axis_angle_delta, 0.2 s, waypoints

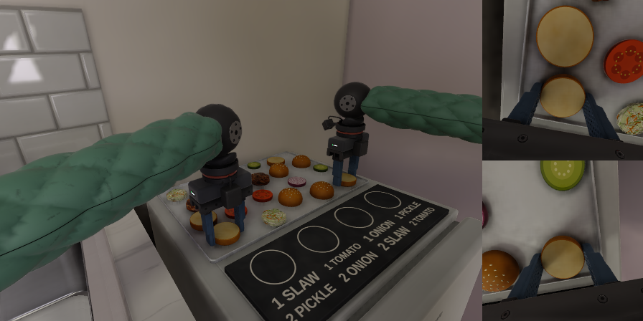R 767 -314 19, 0 0 -100, 18 -98 0, 55. L 706 60 19, 0 0 -100, 18 -98 0, 57. Base. Camera 304 190 337, 85 -37 -37, -41 -91 -5

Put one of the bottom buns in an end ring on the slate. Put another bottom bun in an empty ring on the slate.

right position: 0.0 0.0 0.0; rotation: -0.41 -0.90 0.12 0.1; gripper: 5.4
left position: 0.0 0.0 0.0; rotation: -0.57 -0.82 0.09 0.1; gripper: 5.5
base: 0.0 0.0 0.0
